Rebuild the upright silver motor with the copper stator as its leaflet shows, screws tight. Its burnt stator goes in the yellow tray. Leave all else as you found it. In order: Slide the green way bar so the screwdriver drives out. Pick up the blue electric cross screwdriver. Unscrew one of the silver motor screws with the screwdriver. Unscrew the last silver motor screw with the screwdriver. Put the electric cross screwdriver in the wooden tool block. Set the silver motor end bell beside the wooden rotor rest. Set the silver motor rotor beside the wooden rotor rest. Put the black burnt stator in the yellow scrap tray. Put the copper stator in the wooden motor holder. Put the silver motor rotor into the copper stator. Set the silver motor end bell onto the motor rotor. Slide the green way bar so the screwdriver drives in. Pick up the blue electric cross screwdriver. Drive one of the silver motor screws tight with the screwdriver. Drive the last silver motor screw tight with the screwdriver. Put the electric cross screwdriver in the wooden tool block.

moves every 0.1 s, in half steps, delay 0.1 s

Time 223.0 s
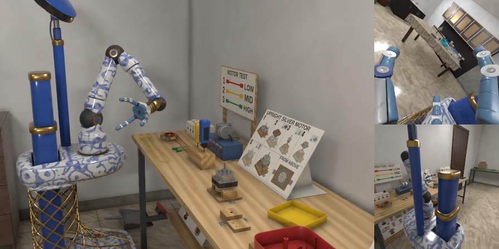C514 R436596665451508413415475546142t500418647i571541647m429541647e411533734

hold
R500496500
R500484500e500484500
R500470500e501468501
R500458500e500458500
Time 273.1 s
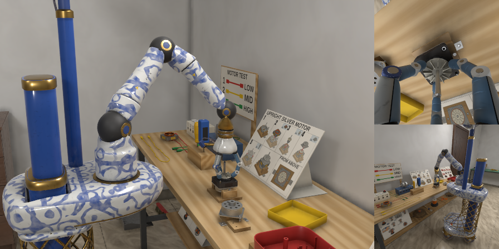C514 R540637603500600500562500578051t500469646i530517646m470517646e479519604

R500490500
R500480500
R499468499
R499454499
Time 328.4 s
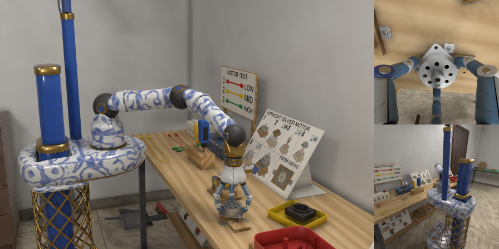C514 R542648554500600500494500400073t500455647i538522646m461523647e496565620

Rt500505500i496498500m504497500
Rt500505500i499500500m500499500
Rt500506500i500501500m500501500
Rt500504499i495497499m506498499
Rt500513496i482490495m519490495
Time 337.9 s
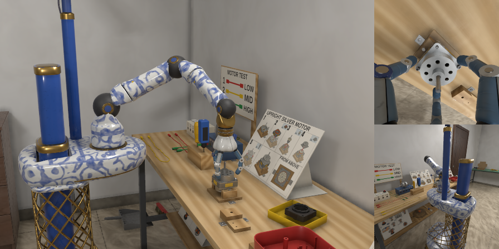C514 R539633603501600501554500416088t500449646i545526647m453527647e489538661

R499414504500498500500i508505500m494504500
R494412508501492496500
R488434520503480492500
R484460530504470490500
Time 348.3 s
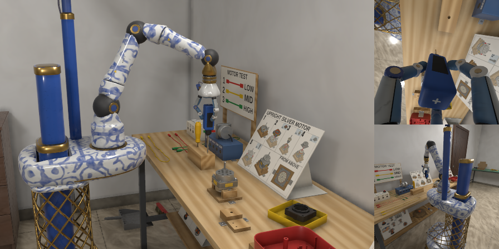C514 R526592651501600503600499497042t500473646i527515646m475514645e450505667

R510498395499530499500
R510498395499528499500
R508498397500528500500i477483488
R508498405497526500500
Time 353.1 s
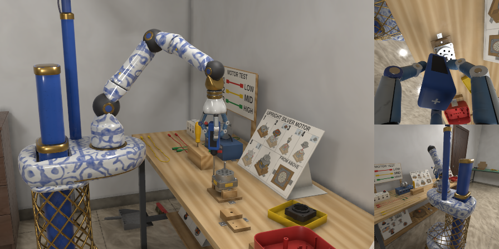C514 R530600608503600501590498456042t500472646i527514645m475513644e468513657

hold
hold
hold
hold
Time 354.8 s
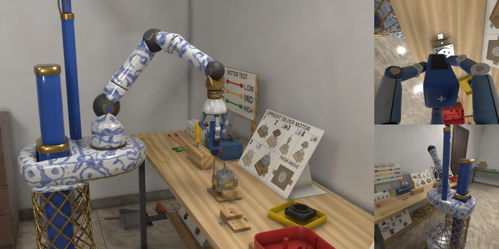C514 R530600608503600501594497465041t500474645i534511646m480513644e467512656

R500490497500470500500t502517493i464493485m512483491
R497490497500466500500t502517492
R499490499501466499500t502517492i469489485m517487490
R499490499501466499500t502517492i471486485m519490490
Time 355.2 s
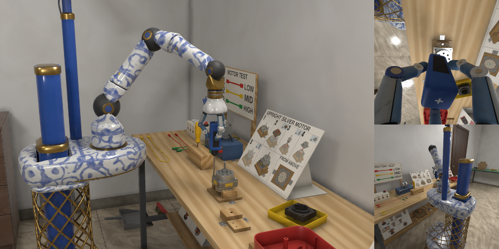C514 R530600608502600501600498493041t500474645i525518646m472508645e466511654

R499490499500464500500t502518492i474484485m521493490
R499486501500464500500t502517492i476481486m523495491
R500484500500466500500t501517493i478479486m524497491
R506466492500472500500t501517493i478478486m525498491
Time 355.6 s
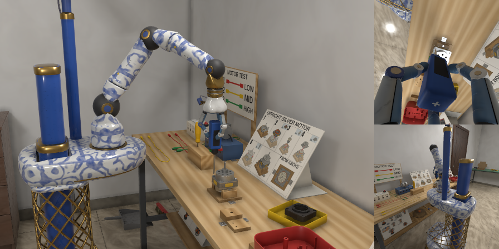C514 R530598608502600501598497518041t500475645i522520645m470506644e464510652

R516450479499478501500t501517493i480479488m525499492
R539464454499488501500
R563488439t501517493i479480488m524498491
R575500460e568558473
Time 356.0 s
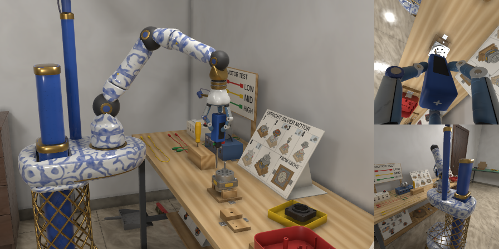C514 R534590602501600501594498534041t500474645i526517646m473509645e467512648

R574500495
R556498512t501516493i475482486m522497491
R535500508
R517500503
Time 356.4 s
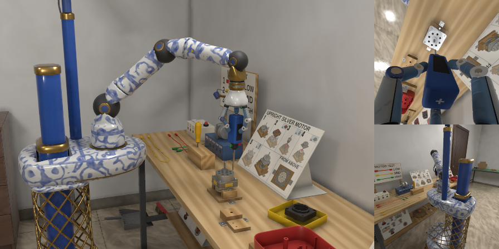C514 R549591598500600501594499534041t500475645i529516647m475511644e480523643

hold
hold
Rt501516493m520496492
R497498500t501515493
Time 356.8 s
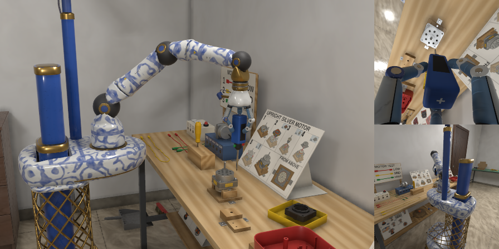C514 R551591599501600501594499534041t500475645i530515647m476512644e481524642

R496508499501500499500t501515494
R493518496503500497500t501515494m519496493
R492524494503500497500t501515494
R493528496503500497500t501515494m519497493
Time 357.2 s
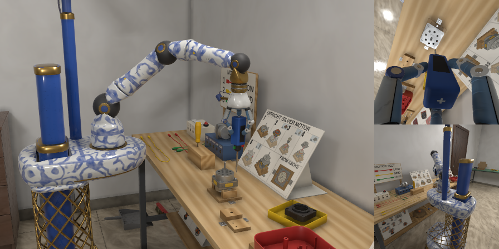C514 R550594598502600503594497534041t500475645i530515647m476513644e480524642

R496524499t501515494
R499518499t501515494
R500514500t501514494
R500512500t501514494i472484486
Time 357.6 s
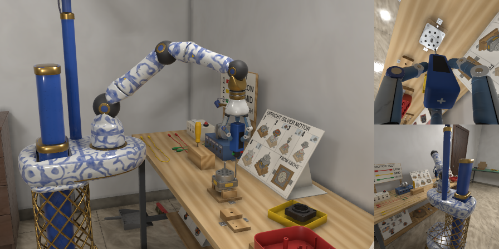C514 R550599598503600504594496534041t500475645i531515646m477514644e481524642

R499512501500500500500t501514494
Rt501513495i471484486
R500510500t501513495
Rt501513495
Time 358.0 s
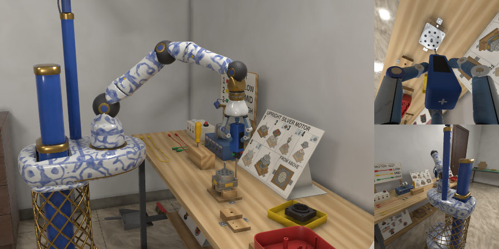C514 R549600598504600504594495534041t500476645i531515646m478514644e481524642

Rt501513495
Rt501513495i470485486m519496493
Rt501513495
Rt501513495
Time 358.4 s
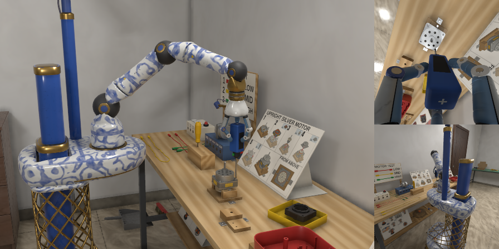C514 R549600598504600504594495534041t500476645i531515646m478514644e481524642

R500510500t501512495
Rt501512495
Rt501512495
Rt501512495
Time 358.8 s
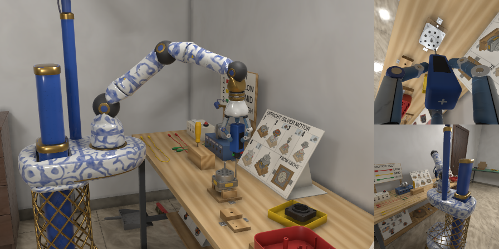C514 R549600598504600504594495534041t500476645i531516646m478515644e481524642

Rt501512495
R500510500t501512495i470485485
Rt501512495
Rt501512495i469486485m519496492
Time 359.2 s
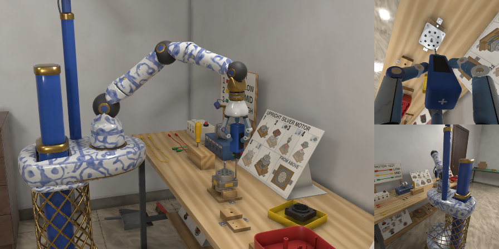C514 R549600598504600504594495534041t500476645i531516646m478515644e481524642

Rt501512495
R501510501t501512496
Rt501511496
Rt501511496
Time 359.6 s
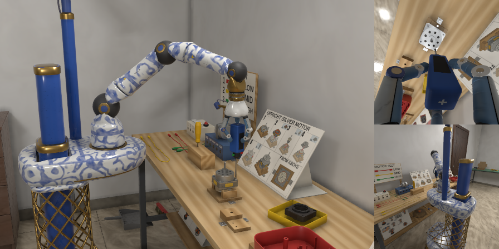C514 R549600598504600504594495534041t500476645i531516646m477515644e481524642

R500510500t501511496
Rt501511496
Rt501511496
Rt501511496
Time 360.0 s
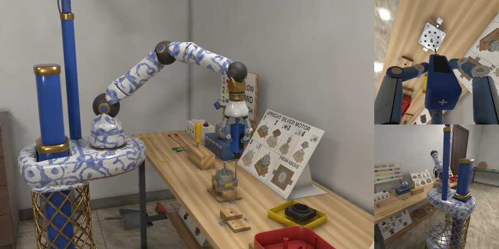C514 R549600598504600504594495534041t500476645i531516646m477515644e481524642

Rt501511496m520496493
R500510500t501511496
Rt501511496
Rt501511496m520497492
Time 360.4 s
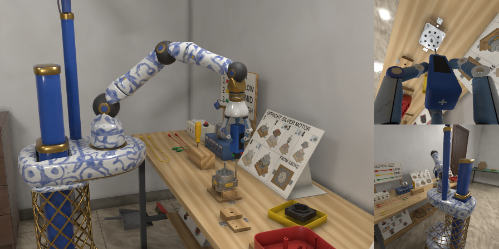C514 R549600598504600504594495534041t500476645i531516646m477515644e481524642

Rt501511496i469486485
Rt501510496
Rt501510496
Rt501510496m521497492
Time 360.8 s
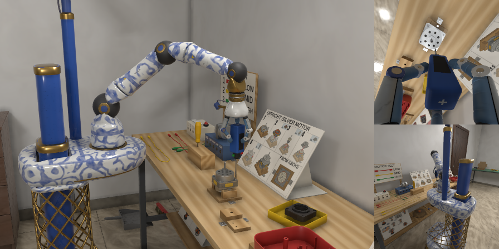C514 R549601598504600504594495534041t500476645i531516646m477515644e481524642

R501508501500500500500t501510496
Rt501510496
Rt501510496
Rt501510496
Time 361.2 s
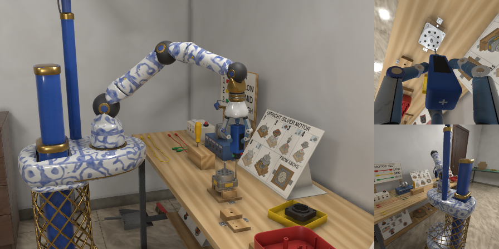C514 R549601598504600504594495534041t500476645i531516646m478515644e481524642

Rt501510496i468487485
Rt501509496
Rt501509497i467488485m520494492
Rt501509497
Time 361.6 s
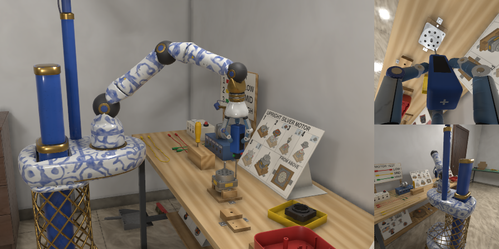C514 R549601598504600504594495534042t500477644i532515646m479518644e481524642

Rt502509497i465490485
R499506501t502509497m517490492
Rt502508497i462494485
Rt502508497i460495484m514486492
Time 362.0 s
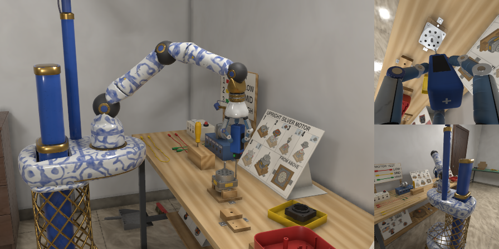C514 R549601597504600504593495535042t500478644i536513646m483521643e481524642

Rt502507497i459496484m513484492
R499506501t502507497i459497484m513483492
Rt502507498m513482492
Rt502507498i458497484
Rt502507497i458498484m513482492
Rt502508497
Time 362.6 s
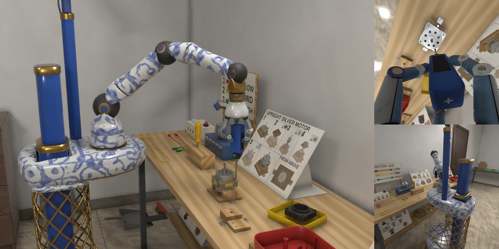C514 R549601598504600504593495536042t500479644i537513646m483521643e481524642

Rt502508497m512481492
Rt502508497
R500504500500502500500t502508497
R500502500500498500500t502509497i458499485m512480492
R500498500500492500500t502509496i458499484
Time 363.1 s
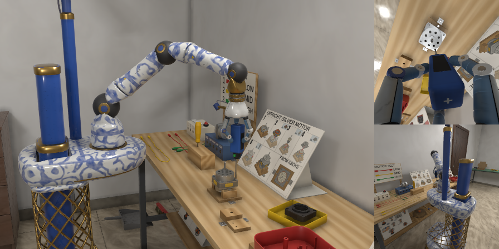C514 R549601598504600504592495538042t500478644i536513646m482520643e481524642

R501492499500484500500t502509496
R500490497500476500500t502510496m514481491
R500490497501470499500t502510496m515483490
R499490499503468500500t502511496m517485490
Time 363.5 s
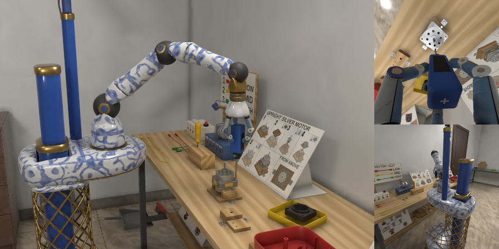C514 R550601598503600504584496554041t500477645i531517646m477515645e480524641

R500490500501468501500t502511495i463492483m520487489
R500490500500466500500t502511495i464489482m522489489
R500490500501466499500t502511495i466486481m524492489
R500486500501466499500t502511495i469484482m526495489
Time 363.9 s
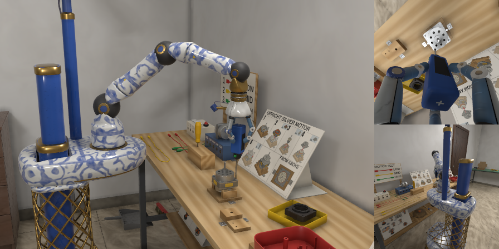C514 R550600597501600504566496575041t500476645i523522646m471509645e480524638

R500484500503464500500t501511495i474483484m528498489e501502496
R497472508500470500500t501511496i477482487m530500489e497496503
R494456523497482500500t501511495i478482487m530501489e484482513
R482460551499502501500t501511495i478482487m530501489e473470532
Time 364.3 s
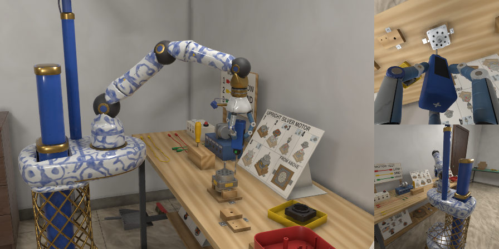C514 R550595599500600505546496588041t500476645i522521645m471509645e480523638

R475482580500524500500
R469496597500534500500
R466498600501536501500t501511496i474484487m527499489
R465498599501538501500
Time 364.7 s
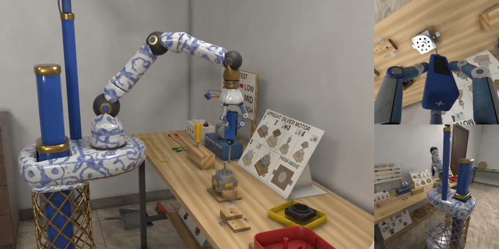C514 R544592617502600504561496579041t500476645i527519645m474513645e472515648

R465498599501538501500
R466498600501536501500e453476546
R468498599501536501500t501510496i471485486m525498490
R468498599501538501500
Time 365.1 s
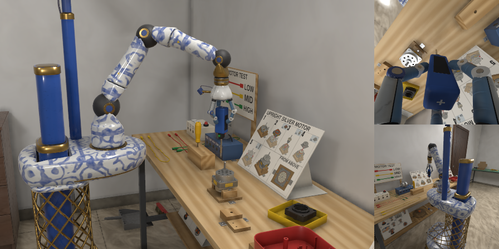C514 R536592642503600504583495555041t500476645i529518646m476514645e458507660

R466498597501538501500
R466498597500536500500
R468498599500536500500
R468498599501538501500
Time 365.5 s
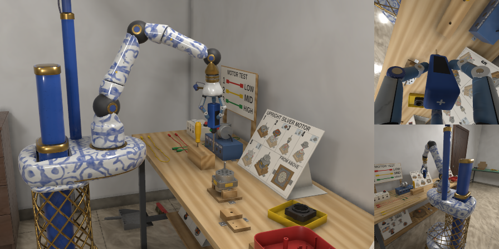C514 R530592661505600503594495533041t500476645i529517646m476515645e450504665

R469498597501538501500t501510496m524497490e470498532
R472502589501534501500t501510496
R474508576500528500500t501510496
R484514546500518500500t501510496
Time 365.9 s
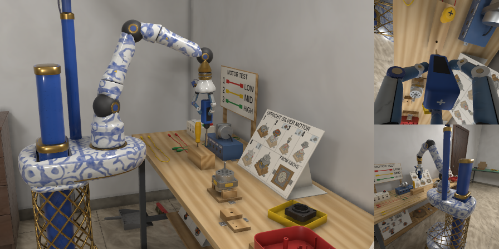C514 R523593684505600502600495504041t500476645i529517646m476514645e442504673

R493520518t501510496
R500516503t501510496
Rt501510496i471485486
Rt501510496
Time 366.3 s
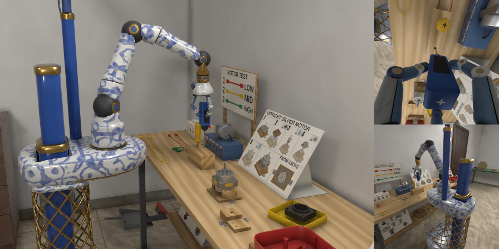C514 R522596686505600503600495501041t500476645i529517646m476515645e443504674

Rt501510496
Rt501510496
R500490500t501510496
R501478501499500501500t501510496
R503476480499506501500t501510496
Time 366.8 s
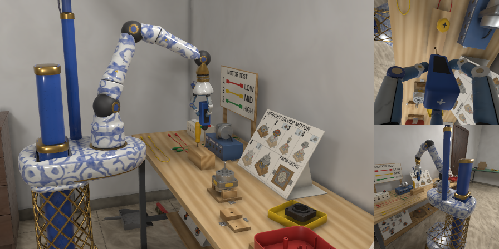C514 R522595686505600503600495501041t500476645i529517646m476514645e443504674

R505482448497510500500t501510496
R507490418499514501500t501510496
R507494404500518500500t501510496
R507498398500520500500t501510496
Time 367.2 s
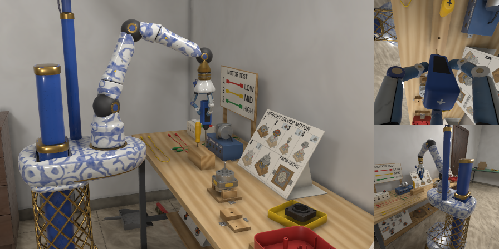C514 R523592673504600501600496492041t500476645i529517646m476515645e443503670

R506498394500520500500t501510496e513500482
R508498394500520500500t501510496
R508500397500520500500t501510496m523498491
R507500395500522500500t501510496
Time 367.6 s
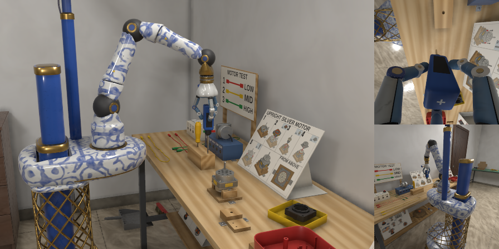C514 R525592647504600501597496475041t500476645i529517646m476515645e447503664

R507498395499522499500t501510496
R507498395499520499500t501510496
R507498395500520500500t501510496
R508498403500518500500t501510496
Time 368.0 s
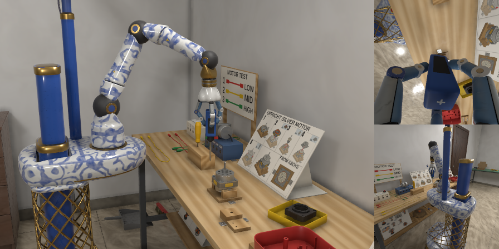C514 R527592623504600501591496460041t500476645i529517646m476515645e455505659

R507498415499516499500t501510496
R504498438497512500500t501510496
R502498462499508499500t501510496
R502498482499504499500t501510496
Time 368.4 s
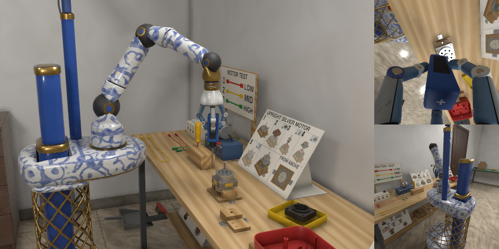C514 R528593608504600500587496451041t500476645i529517646m476515645e461508655

Rt501510496
Rt501510496
R500496500t501510496
Rt501510496
